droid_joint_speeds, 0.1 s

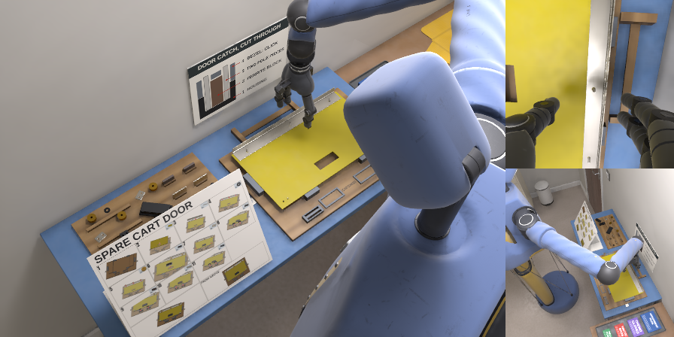R joints 94 71 -120 102 -64 -5 134, 621 -591 94, -1 -1 -100, 97 -25 0, 90, tips 0 -57 184, 15 56 185, -15 54 185. Torso joints 913. Base. Camera 17 407 1402, 36 -46 -81, -79 -62 1

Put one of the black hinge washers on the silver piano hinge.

[0.00, 0.00, 0.00, 0.00, 0.00, 0.00, 0.00, 0.00, 0.000, 0.000, 0.000, 0.000, 0.000, 0.000, 0.000, 0.052, -0.016, 0.000, 0.000, 0.000, 0.00]
